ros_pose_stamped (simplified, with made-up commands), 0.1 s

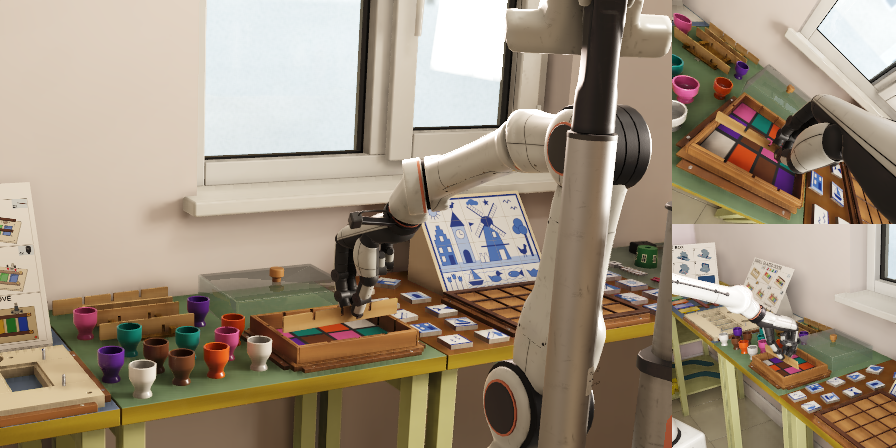R 519 -166 857, 10 -4 -99, 94 -33 11, 0, tips 21 58 176, 34 77 178, 9 78 177, -14 61 79, -31 59 72. Base. Camera -564 1143 1382, 64 -74 -22, -75 -66 4
pose: {position: {x: 0.5187, y: -0.1661, z: 0.8573}, orientation: {x: 0.814, y: 0.577, z: 0.030, w: 0.049}}
gripper: {position: 0.0000}
thumb: {thumb_x: 0.0213, thumb_y: 0.0584, thumb_z: 0.1761}
index: {index_x: 0.0341, index_y: 0.0767, index_z: 0.1778}
middle: {middle_x: 0.0092, middle_y: 0.0776, middle_z: 0.1770}
ring: {ring_x: -0.0141, ring_y: 0.0610, ring_z: 0.0792}
little: {little_x: -0.0309, little_y: 0.0590, little_z: 0.0723}
base: {forward: 0.0000, left: 0.0000, turn_left: 0.000}

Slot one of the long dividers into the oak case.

pose: {position: {x: 0.5190, y: -0.1674, z: 0.8560}, orientation: {x: 0.819, y: 0.572, z: 0.031, w: 0.036}}
thumb: {thumb_x: 0.0252, thumb_y: 0.0885, thumb_z: 0.1630}
index: {index_x: 0.0298, index_y: 0.0612, index_z: 0.1718}
middle: {middle_x: 0.0078, middle_y: 0.0637, middle_z: 0.1698}
ring: {ring_x: -0.0143, ring_y: 0.0614, ring_z: 0.0786}
little: {little_x: -0.0302, little_y: 0.0585, little_z: 0.0729}
base: {forward: 0.0001, left: 0.0002, turn_left: 0.000}
